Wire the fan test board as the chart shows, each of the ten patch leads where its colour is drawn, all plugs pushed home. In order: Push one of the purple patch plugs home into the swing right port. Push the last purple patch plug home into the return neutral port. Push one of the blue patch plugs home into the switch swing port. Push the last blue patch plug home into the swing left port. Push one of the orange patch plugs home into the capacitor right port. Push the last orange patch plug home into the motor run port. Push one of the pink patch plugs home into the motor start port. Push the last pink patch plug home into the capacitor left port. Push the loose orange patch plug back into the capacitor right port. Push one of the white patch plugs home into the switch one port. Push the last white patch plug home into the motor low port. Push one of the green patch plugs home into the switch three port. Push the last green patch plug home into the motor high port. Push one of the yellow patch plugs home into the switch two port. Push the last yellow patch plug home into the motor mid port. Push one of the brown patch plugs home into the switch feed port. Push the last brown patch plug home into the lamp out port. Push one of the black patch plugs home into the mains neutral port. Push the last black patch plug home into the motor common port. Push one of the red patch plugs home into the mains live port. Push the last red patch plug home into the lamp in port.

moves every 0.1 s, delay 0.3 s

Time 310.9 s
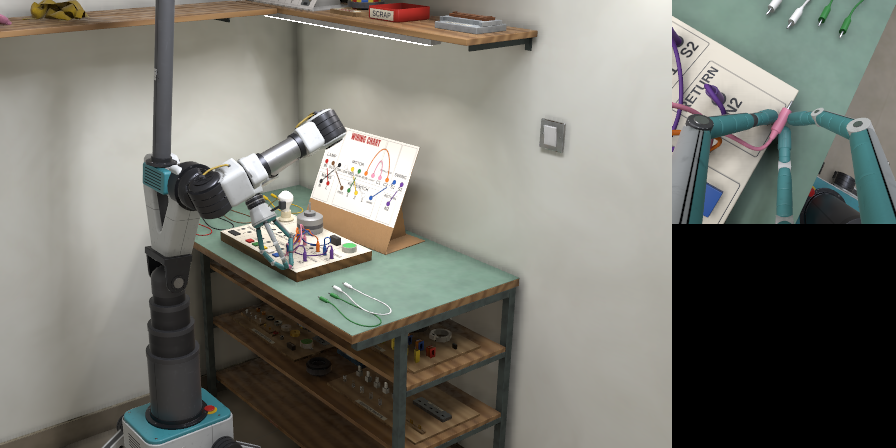C520 R457766898547580463426513434011t500486699i509506699m491506698e487655886

R497505503484504486500
R498503501
hold
R499500500499501499500t500503499
R499500499
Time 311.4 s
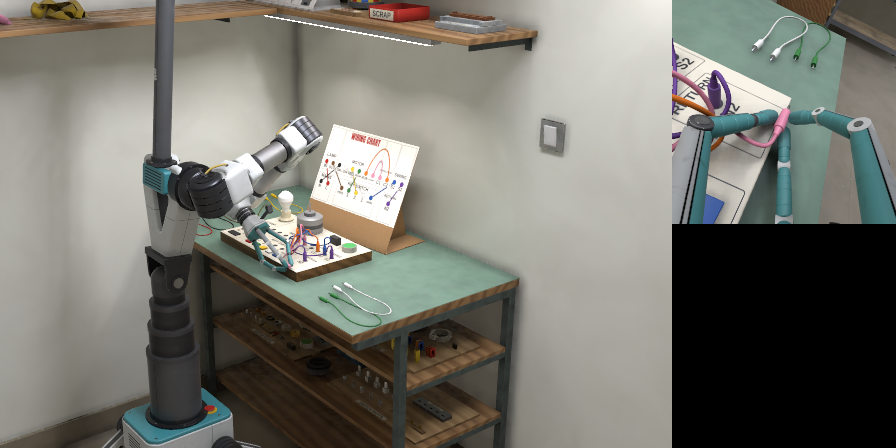C520 R457767898561550439424514436012t500486699i509507699m491506698e470667912

R499500500499500500500
hold
hold
R498498499t500504499i497497499m502499499
R498496499500500501500t500509497i491493496m508495497
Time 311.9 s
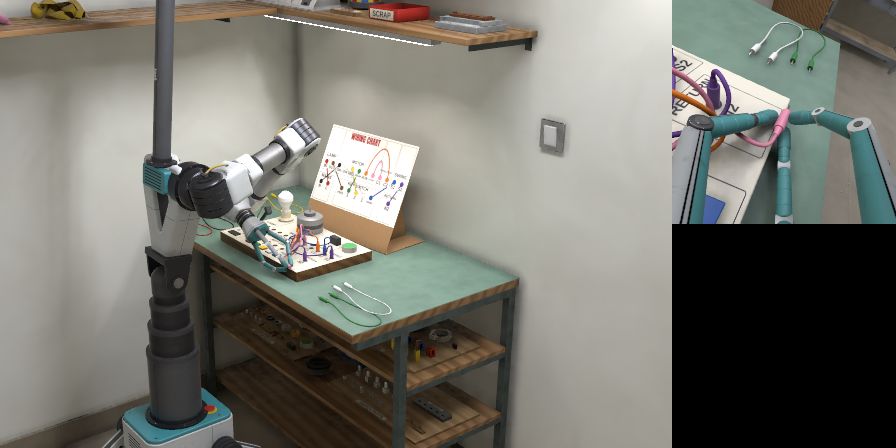C520 R457767898562547437424514436011t500486699i509507699m491506698e468669914

R499490500501499505500t500515495i484489493m515491494
R501484502501497510500
R505476504502495517500t500511497i488491495m509494496
R507470505503492524500
R511463507505489532500m509494496
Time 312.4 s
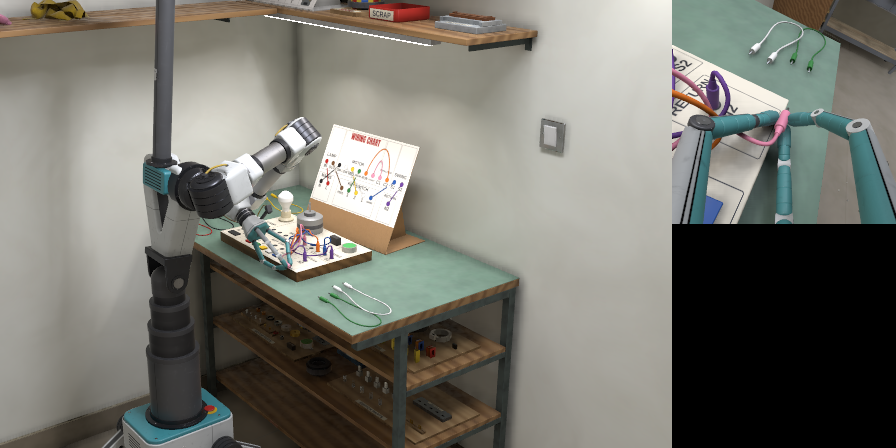C520 R457765898561550438424512436006t500488699i507507698m494504697e469668914

R514460509507486537500t500513495i486489493m511493495
R517460512509484540500t500515495i484488493m514492494
R519463515511482541500t500516494i482487491m515491493
R521468518513480540500
R523473522515478539500t500513496i486488493m512492495
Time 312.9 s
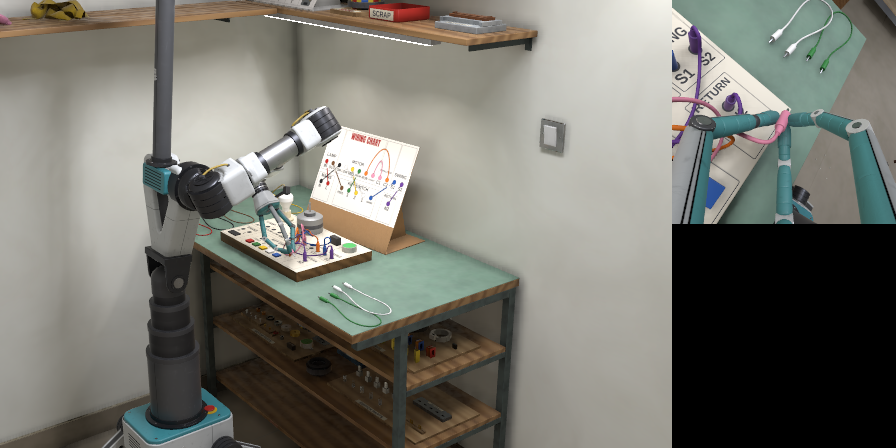C520 R460753902542575449435486425006t500488699i507507699m494504697e484654891

R524478525517477537500e523528428
R525483528520476536500t500515495i483487492m514491494e517533440
R525486531522476534500t500516494i482486491m515490493
R526490532523477531500
R526494534521480526500
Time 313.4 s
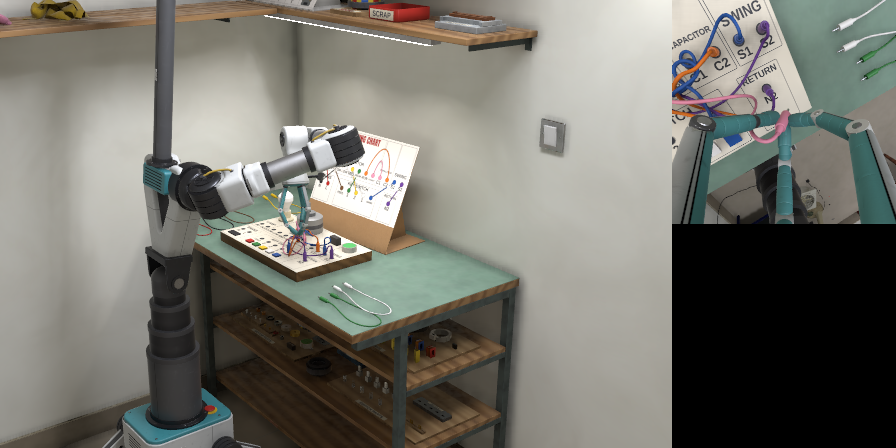C520 R467743912501597475474476407006t500488699i507507699m494504697e500658852

R525498537519484521500
R522505538514488515500
R520512538510492510500
R516520535506496505500
R513527530t500511497i489490495m509494496
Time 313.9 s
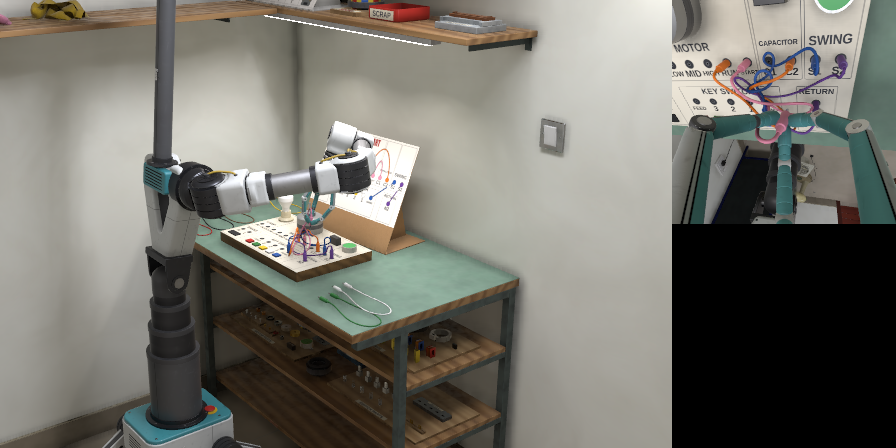C520 R476740928464593499508502400006t500489699i506507699m494504697e505673840

R508530522
R504530515
R502524508t500511496e500510507
R500518504e500507503
R499510501e500504500
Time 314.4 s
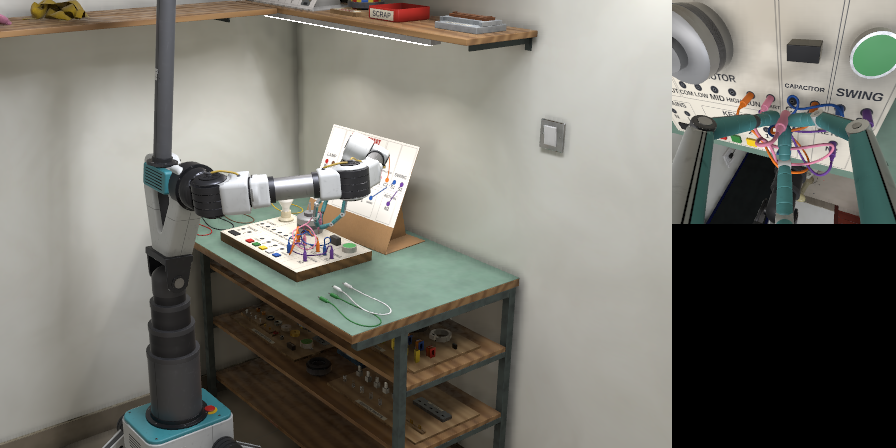C520 R483749942457590503513509401006t500488699i507507699m494504697e505682850

Re500503499
hold
hold
R496499498501500498500
R492499496501500495500
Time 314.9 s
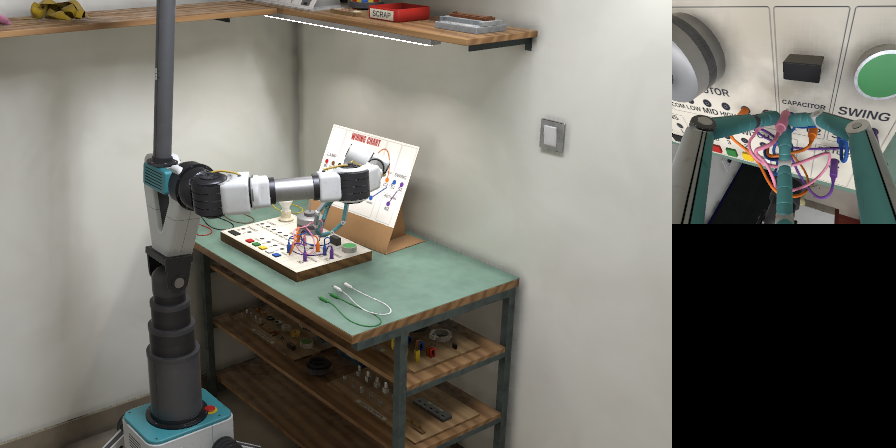C520 R483756943458591503513510401006t500489699i507507699m494505697e505685852

R487498494501500492500
R484498493501500490500
R484500492501500490500
R486502492501500491500
R490504495500499494500
R494506498
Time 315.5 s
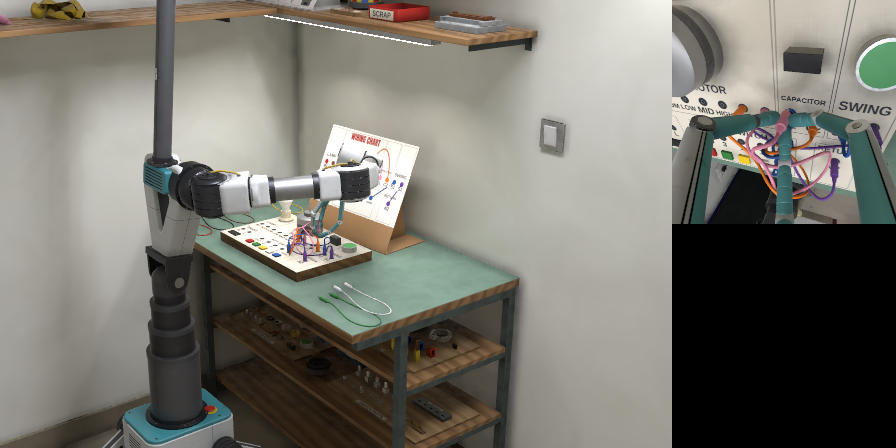C520 R480756942465593505514510401006t500489699i507507699m494505697e505683849

R497508500
R500507500
R505505500
R509502501
R512500502
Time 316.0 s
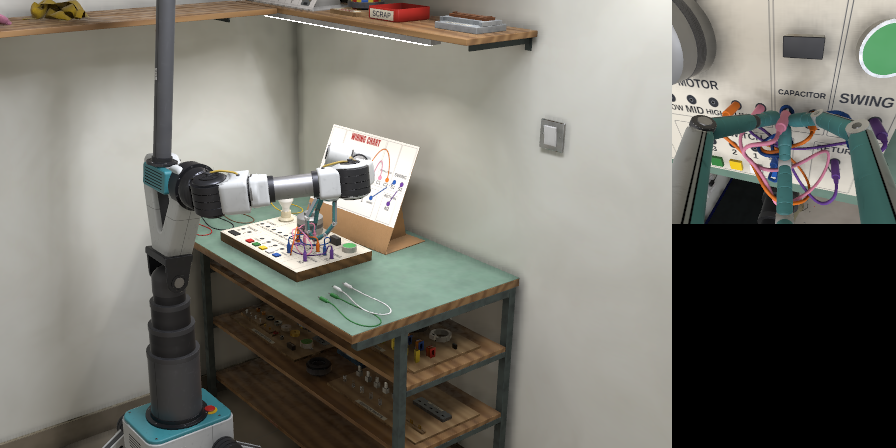C520 R478759940473596505515509402006t500489699i507507699m494504697e505681848

R513499502
R513499501500500499500
R514499500
R514498499
R513498497
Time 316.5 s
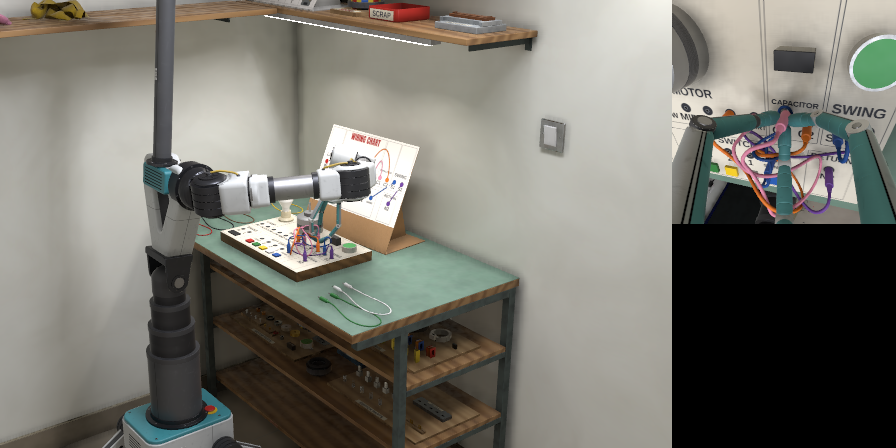C520 R482760940472596505515509402006t500489699i507507699m494504697e505682848

R512498495
R510499493
R508499492
R506499493
R503499495
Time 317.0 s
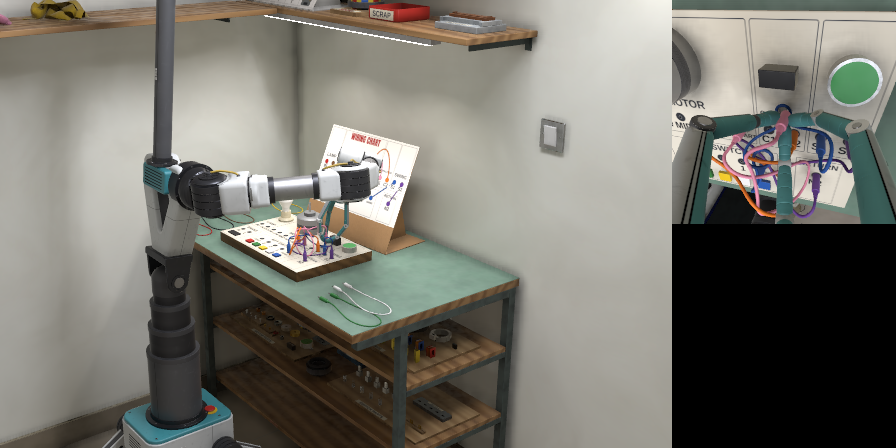C520 R488760939473596505515509402006t500489699i507507699m494505697e506683847

Rt500512496i487489494m511493496
Rt500511496i488490494m510493496
hold
hold
R495496503
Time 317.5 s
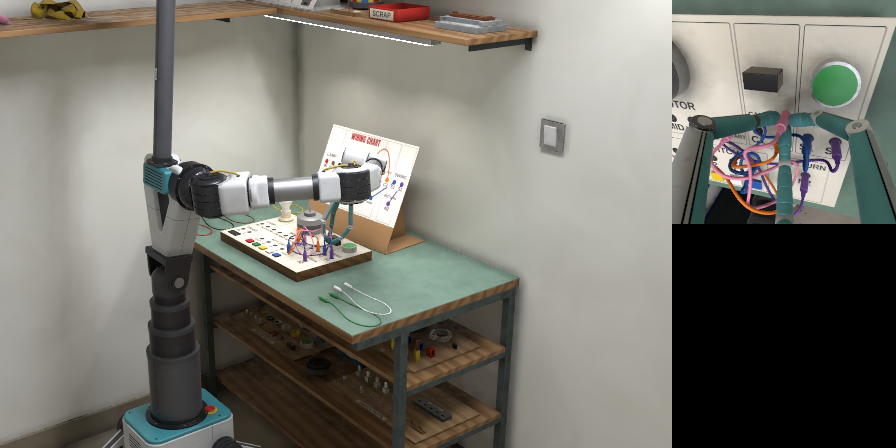C520 R491760937473596505515509402006t500489699i507507699m494505698e506683844

R491494506e500496505
R486491509e499493507
R483490510
R480491507
R478493503
R479496499
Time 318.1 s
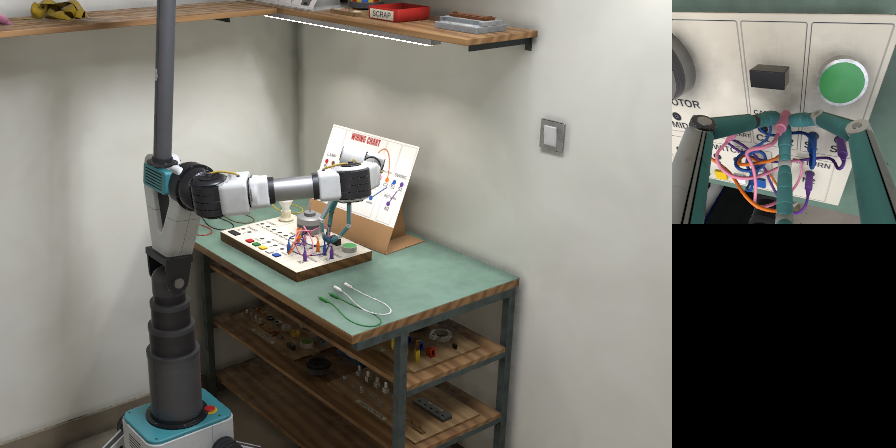C520 R489759938473596505515509402006t500489699i507507699m494505698e506681846

R481498498
R485502497
R490506498
R494509499
R498509500
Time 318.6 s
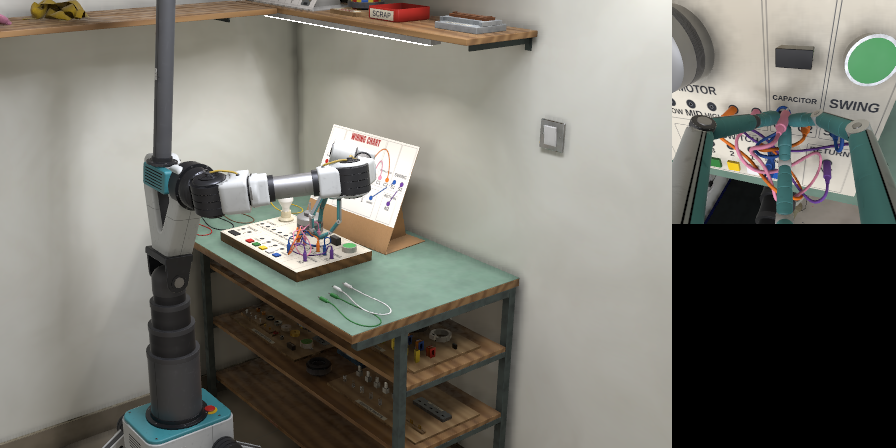C520 R481756940473596505515509402006t500489699i507507699m494505698e505680847

R501507500
R505504501
R509502502
R511500503
R512500502
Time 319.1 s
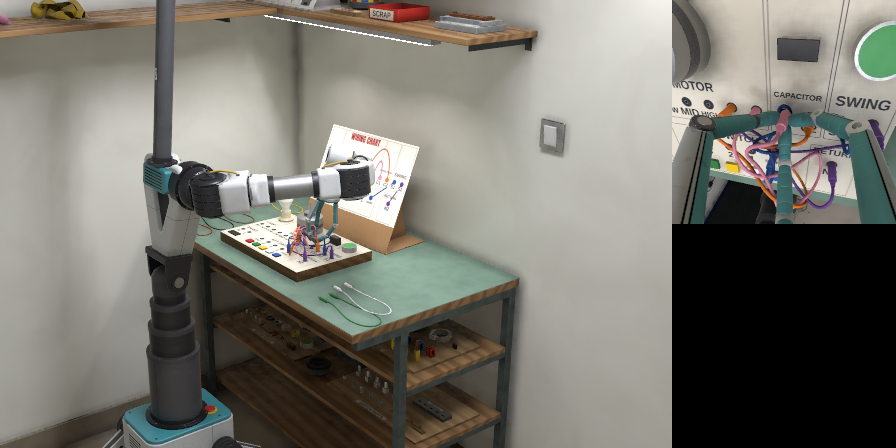C520 R479760939473596505515509402006t500489699i507507699m494504698e505681847

R512499501t500512496i487489494m511493495
R513499500t500514495i485488493m513492494
R513499500t500512497i488490495m510494496
R512499498
R511498497t500511496
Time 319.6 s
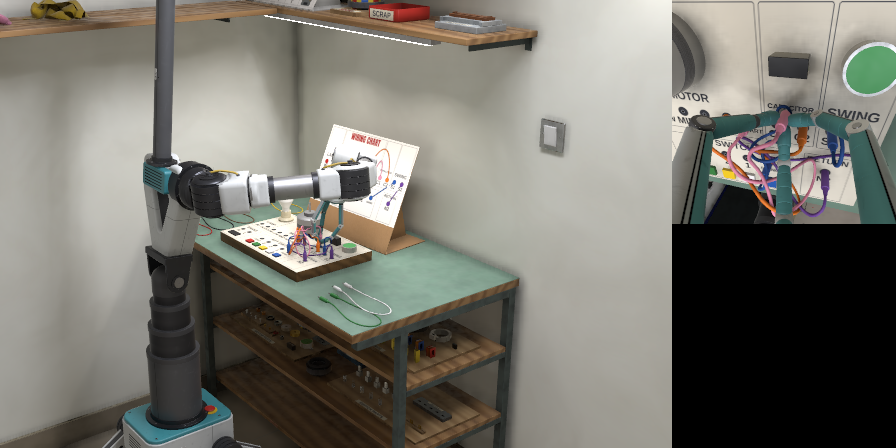C520 R483760940473596505515509402006t500488699i506507699m494504698e505682848

R509499495
R507499495
hold
hold
hold
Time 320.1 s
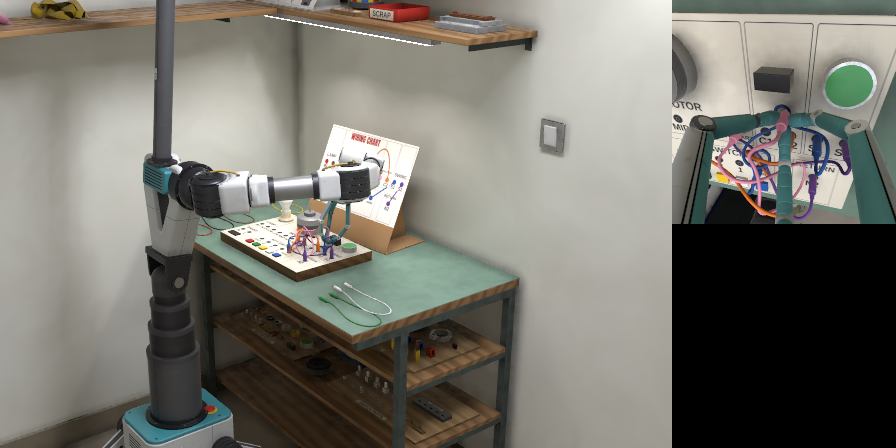C520 R489760939473596505515509402006t500489699i506507699m494504698e506683846

hold
R500499498
R502499495
R504499492
R504498491
R502497494
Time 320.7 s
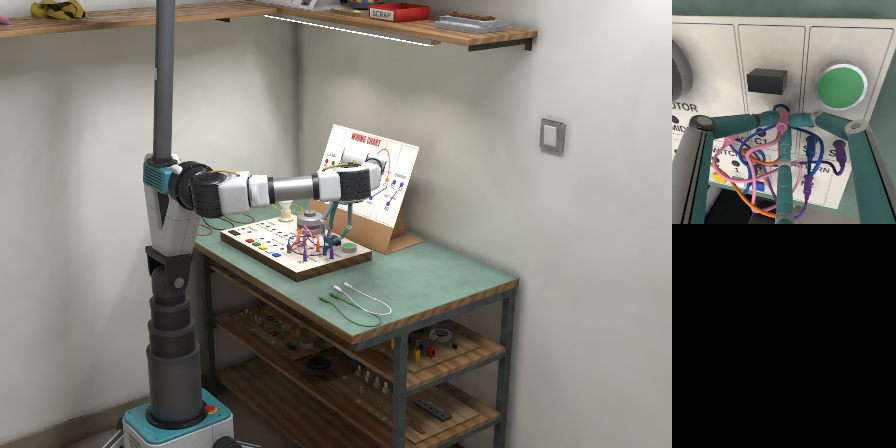C520 R490760938473596505515509402006t500489699i506507699m494505698e506683846

R499496497
R497492501
R496489502
R496487503
R496488502
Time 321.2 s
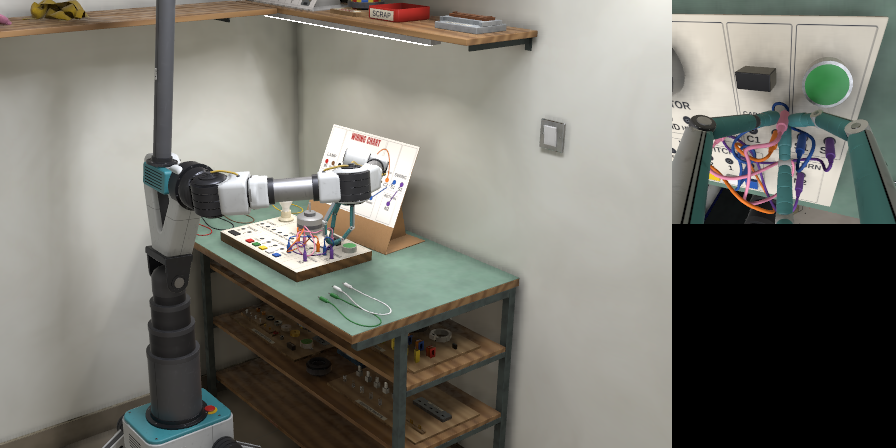C520 R492760935473596505515509402006t500489699i506507699m494505698e506683843

R497491501
hold
hold
hold
R495499504
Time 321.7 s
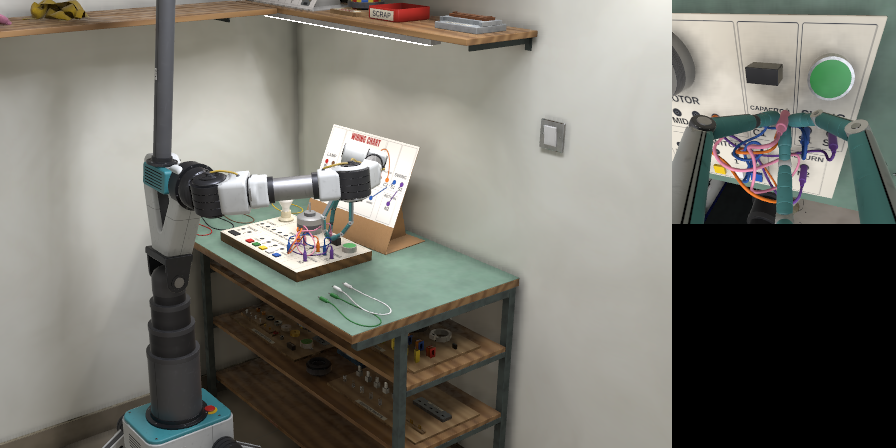C520 R491756936473596505515509402006t500489699i506507699m494505698e506681843

R491499507499500499500e499495508
R484499511498500498500e499494514
R479499513497500497500
R476500511
R476500508498500498500
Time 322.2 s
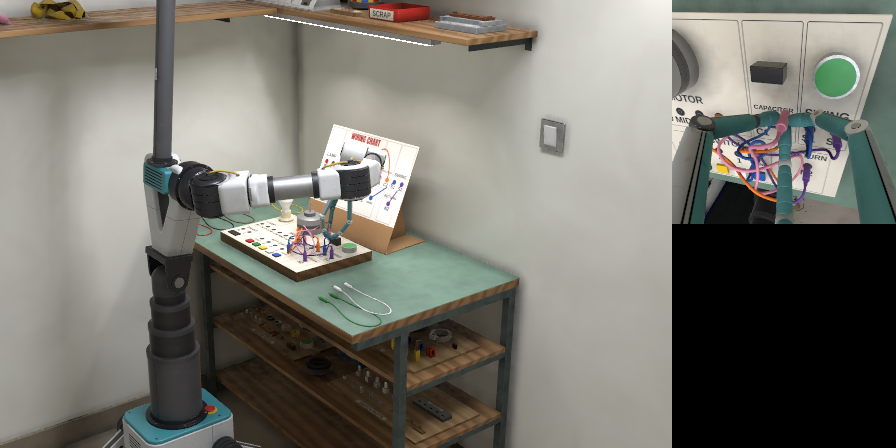C520 R490756937473596504515509402006t500489699i506507699m494505698e505680845

R476501503
R476501500
R479503498
R483504497
R488504497
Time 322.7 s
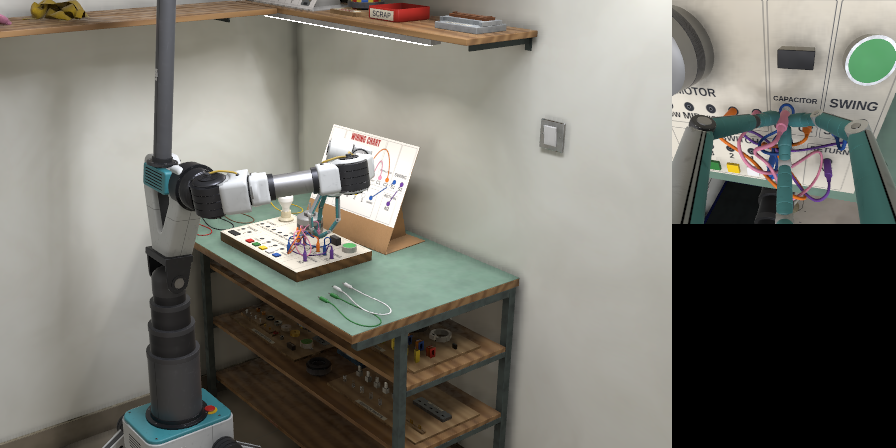C520 R480756940476597501515505401006t500489699i506507699m494505698e505678851

R491503497t500513496i485488493m511491495
Rt500515495i483487491m512490494
R495500500t500517494i480486490m513488493
hold
hold
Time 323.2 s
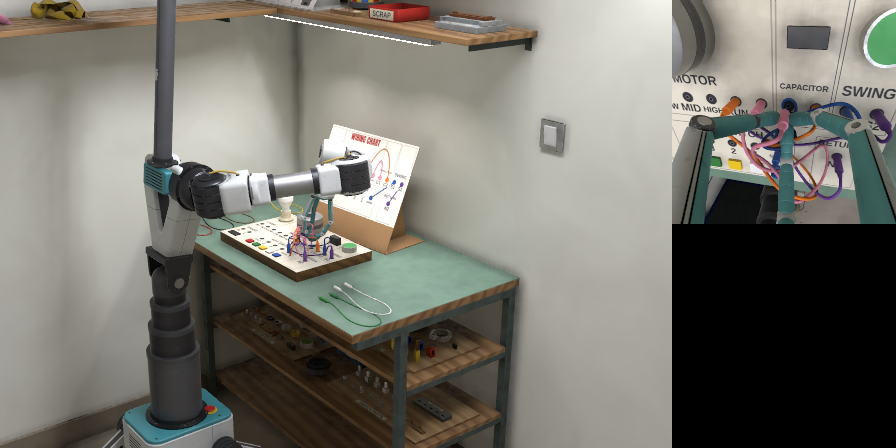C520 R475758939477597501515505401006t500489699i508507700m498506697e505679851

R496500500500500499500
R496502500500500497500
R495503500500500495500
R495504500500500495500
R496504500500501496500
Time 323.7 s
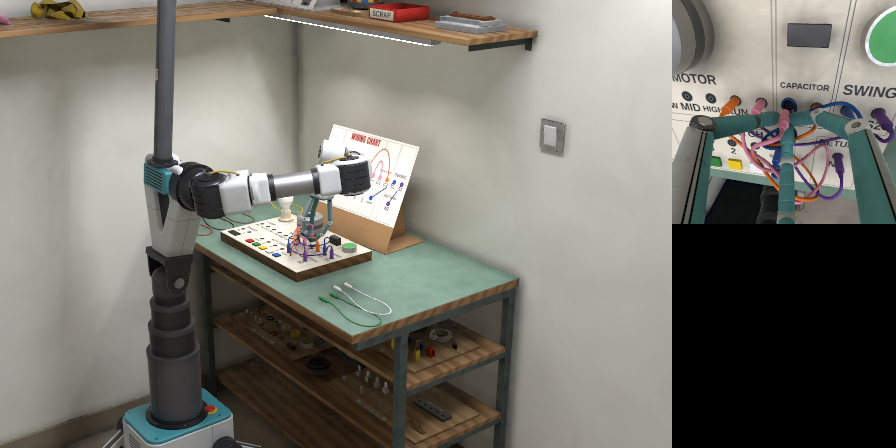C520 R475758939477597501515505401005t500489699i508507700m498506697e505679851

R497504500
R497503500
R497502501
hold
R497501500
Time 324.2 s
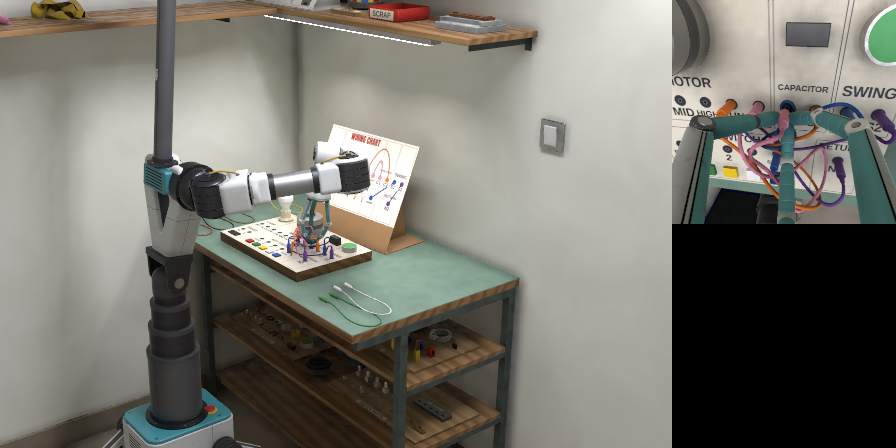C520 R475760939482598502515504401005t500489699i508507700m499506697e505678851

R497501500
hold
hold
R498500500
R499499500
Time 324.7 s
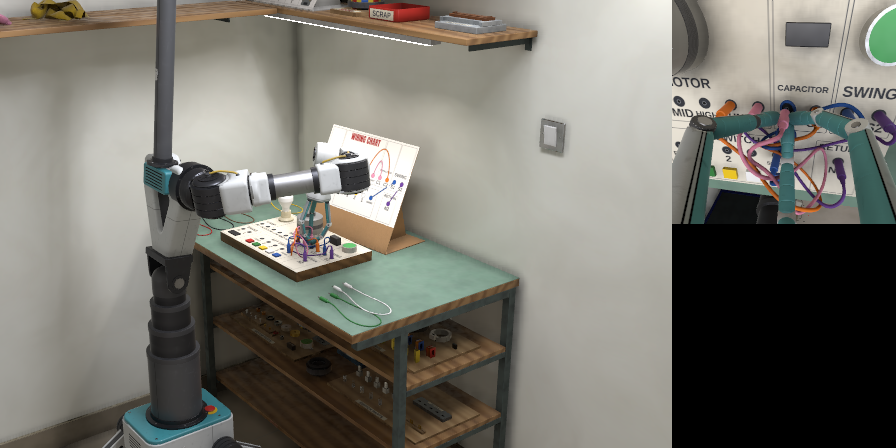C520 R475761939482598502515504401005t500489699i508507700m499506697e505678852

R500498500
R502497500
R505498501
R508499501
R511500502t500514495i483488492m509491495
R512499502t500512496i486490493m507493496
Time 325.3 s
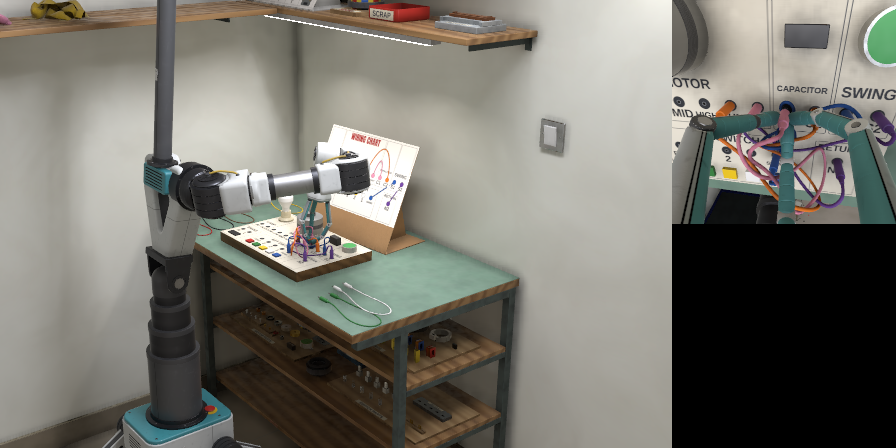C520 R475760939482598502515504401005t500489699i508507700m498505697e505678851

R513499502
R513499502
R514500501
R514499500
R514499499
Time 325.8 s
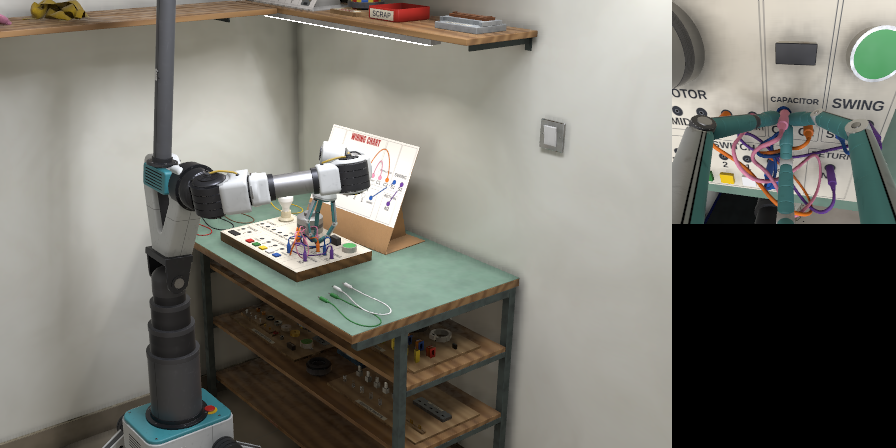C520 R480760940482598501515504401006t500489699i507507699m496505697e505678851

R513499499
R512499497
R511499494e500497494
R510499491e500497491
R509499490e501500490
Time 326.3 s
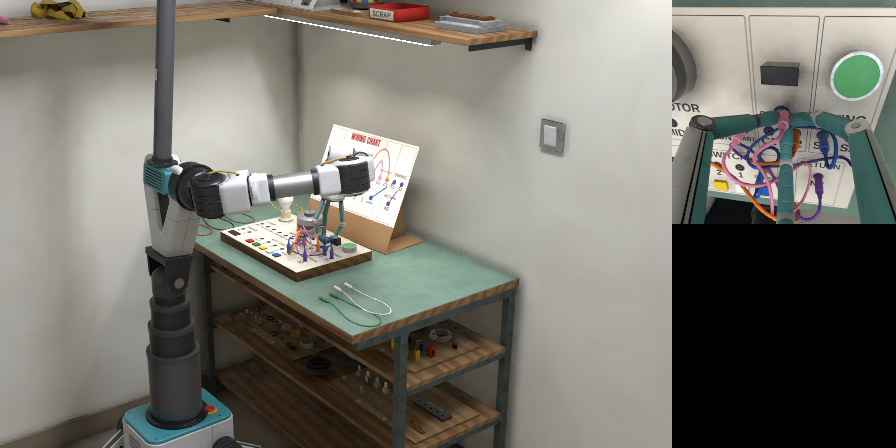C520 R486760940482598502515504401006t500489699i507507699m496505697e505679850

R508499489e501502489
R508500489
R508498489t500513496i486489493m509492495
R507499489t500512496i487489494m508492496
R506499491
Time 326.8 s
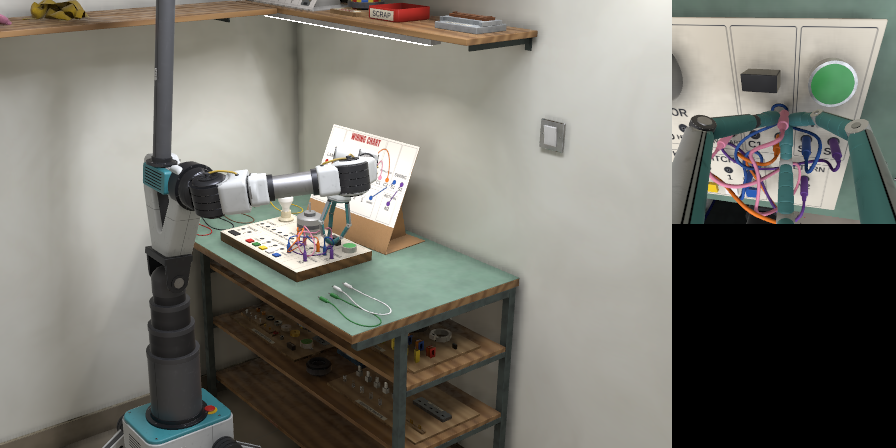C520 R491761936482598502515504401006t500489699i507507699m496505697e505679847

R505499493
hold
hold
hold
R499499500
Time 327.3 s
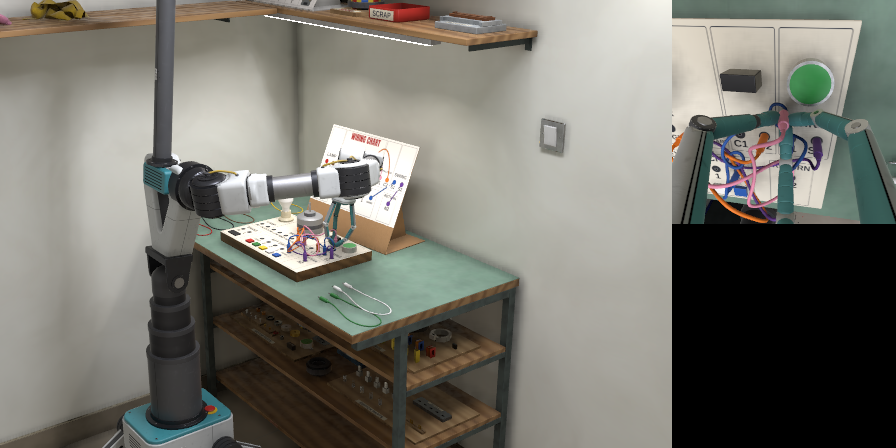C520 R495760932482598502515504401005t500489699i507507699m496505697e505679842

hold
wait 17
R500499498
R501499495
R503499491
R504499489t500513496i486489493m509492496
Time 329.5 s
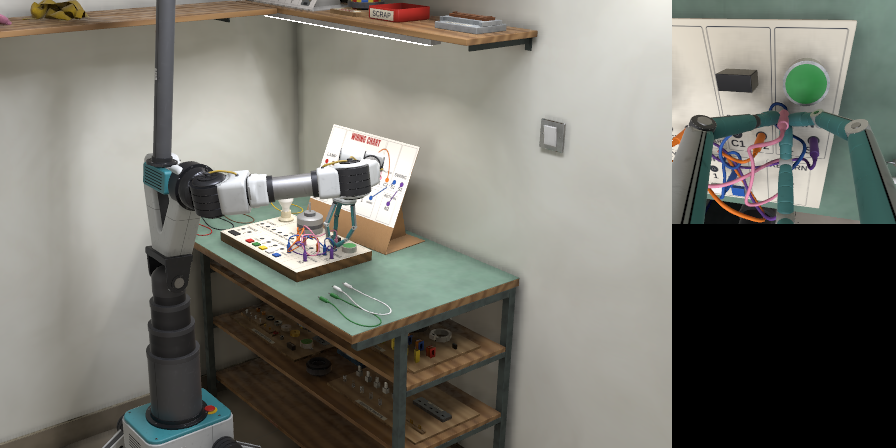C520 R495760932482598502515504401005t500489699i507507699m496505697e505679842

R505499488t500515495i484488492m511491494
R506499488t500516494i482487491m514490493
R505499489t500517494i481486491m514489493
R504499491
R502499494t500512496i487490494m508493496
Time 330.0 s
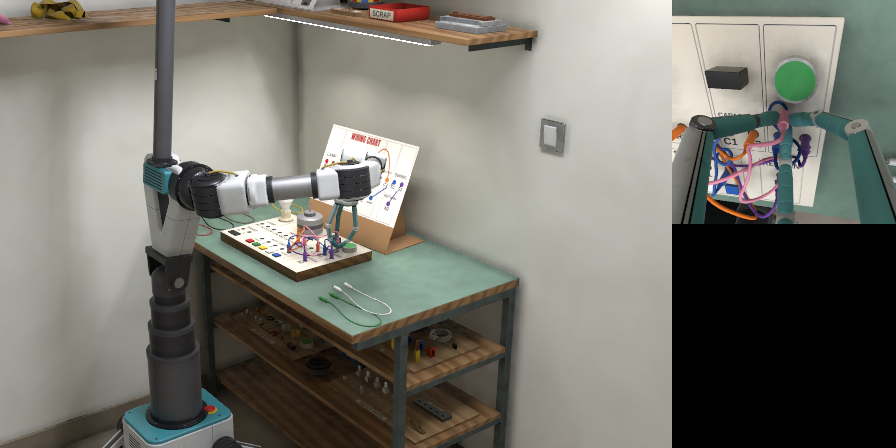C520 R497760929482598502515505401005t500489699i507507699m496505697e505679838

hold
hold
Rt500514496i485488493m510491495
Rt500515495i483487492m512490494
Rt500517494i481486490m514489493
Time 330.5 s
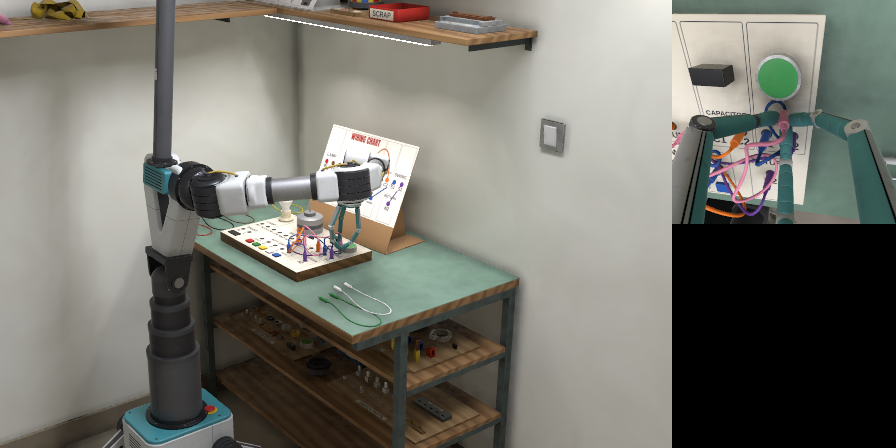C520 R499760925482598502515505401005t500489699i507507699m496505697e505679835

R498498501
R496496503t500515495i485488492m511491495
R495491505t500512496i488489494m508493496
R495487505
R495484506
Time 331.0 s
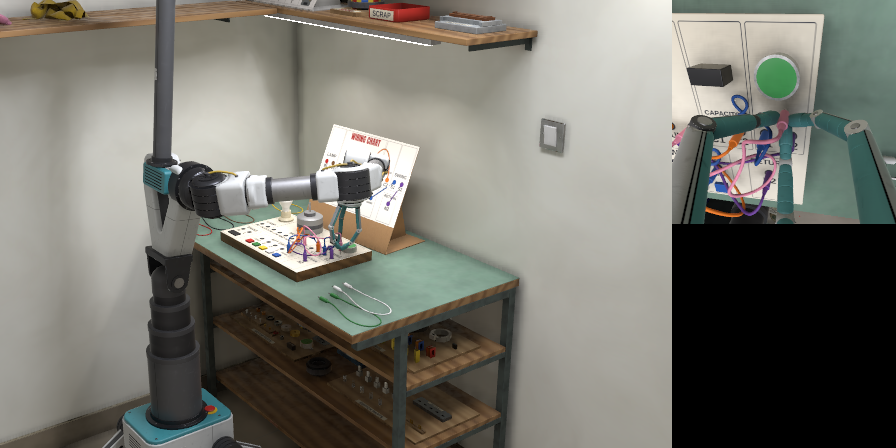C520 R499760925482598502515504401005t500489699i506507699m496505697e505679835

R494484507
R493486509
R493490510
R494494508
hold
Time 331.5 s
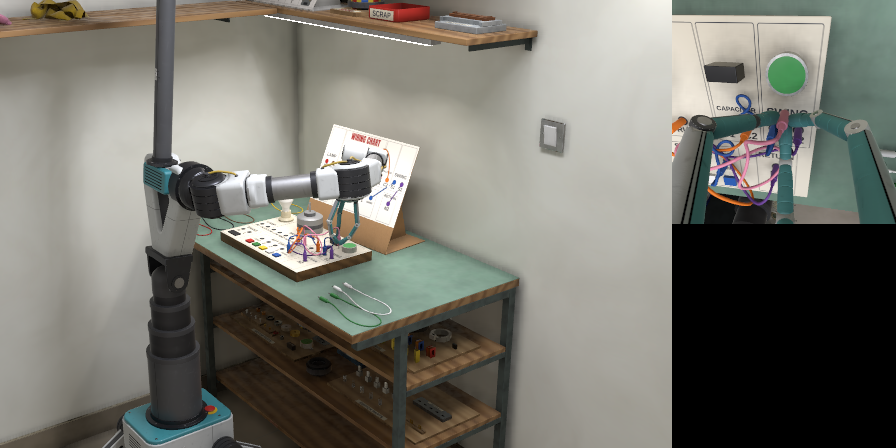C520 R497756927482598502515504401005t500488699i506507699m496505697e505677837

R498498501
hold
hold
hold
R494500504500500499500
R489500509
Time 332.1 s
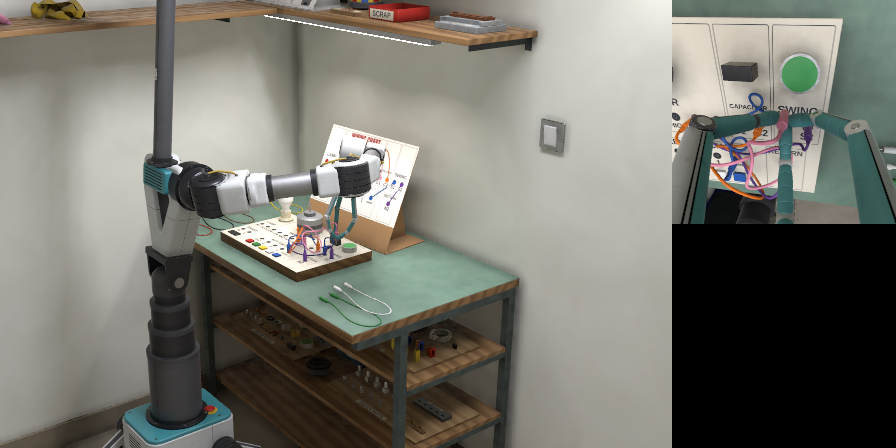C520 R496753930482598502515504401005t500488699i506507699m496505697e505676840

R482502516500499498500
R477503521500499498500e499496521
R473504521500500497500
R472504518
R472504512
